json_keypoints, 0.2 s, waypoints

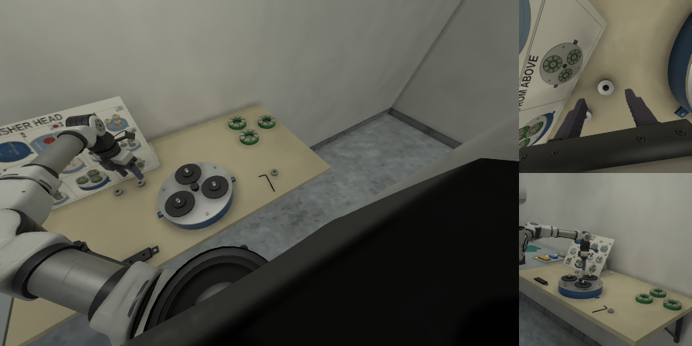R 828 211 68, -1 0 -100, -65 -76 0, 61. Base. Camera 236 -35 602, 54 -29 -79, -47 -88 0
{"arm": {"points": [829.0, 211.2, 187.7, 854.3, 242.4, 67.6, 802.0, 180.5, 67.8]}, "base": [0.0, 0.0, 0.000]}

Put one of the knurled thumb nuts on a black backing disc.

{"arm": {"points": [828.6, 210.3, 162.7, 853.8, 241.5, 42.6, 801.5, 179.7, 42.8]}, "base": [0.1, -0.2, 0.000]}
